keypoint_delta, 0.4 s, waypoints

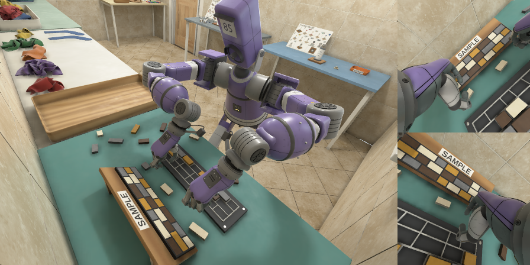R -63 562 469, 6 100 4, -80 7 -60, 15, tips 17 26 107, 17 68 108, 7 44 74, -10 41 66. L 60 502 294, 5 100 3, 88 -5 48, 16, tips 17 -25 107, 17 -68 108, 6 -44 74, -10 -41 66. Base. Camera 605, 7 64 76, 99 -10 0

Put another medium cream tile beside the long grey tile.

R374500576493502493498500501t500500500i500500500m500500500r500500500 L418553580505496525511502504t500500500i500500500m500500500r500500500 B500500500
